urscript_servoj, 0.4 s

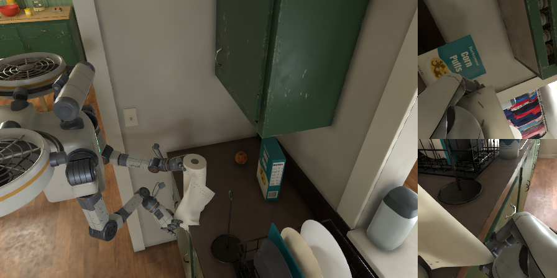R joints 1 9 -52 86 -46 -87 157, 386 -109 933, 65 7 -75, 10 -100 0, 0, tips 16 39 122, 21 49 125, 3 44 125, -12 46 122, -28 88 110. L joints 2 13 -27 89 2 18 114, 491 1 1178, 37 -87 32, -93 -37 4, 90, tips 13 7 123, 21 -101 126, 3 -95 127, -13 -97 123, -29 -105 101. Torso joints 808. Camera 249 -1013 2107, 23 76 -60, 96 -29 1
servoj([0.0162, 0.1651, -0.9117, 1.4995, -0.8065, -1.5156, 2.7397]) # right
rq_move(255) # right
set_thumb([0.016, 0.039, 0.122]) # right
set_index([0.021, 0.049, 0.125]) # right
set_middle([0.003, 0.044, 0.125]) # right
set_ring([-0.012, 0.046, 0.122]) # right
set_little([-0.028, 0.088, 0.110]) # right
servoj([0.0410, 0.2236, -0.4646, 1.5582, 0.0418, 0.3205, 1.9849]) # left
rq_move(15) # left
set_thumb([0.013, 0.007, 0.123]) # left
set_index([0.021, -0.101, 0.126]) # left
set_middle([0.003, -0.095, 0.127]) # left
set_ring([-0.013, -0.097, 0.123]) # left
set_little([-0.029, -0.105, 0.101]) # left
set_torso([0.808])

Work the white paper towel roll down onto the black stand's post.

servoj([-0.0267, 0.1749, -0.9306, 1.5373, -0.8270, -1.5349, 2.7481]) # right
set_thumb([0.019, 0.062, 0.110]) # right
set_index([0.018, 0.030, 0.116]) # right
set_middle([0.005, 0.038, 0.121]) # right
set_ring([-0.012, 0.047, 0.122]) # right
set_little([-0.027, 0.088, 0.110]) # right
servoj([0.0099, 0.2181, -0.4608, 1.5886, 0.0407, 0.3168, 1.9731]) # left
rq_move(54) # left
set_thumb([0.017, -0.014, 0.125]) # left
set_index([0.019, -0.092, 0.128]) # left
set_middle([0.004, -0.081, 0.126]) # left
set_ring([-0.013, -0.096, 0.123]) # left
set_little([-0.029, -0.106, 0.101]) # left
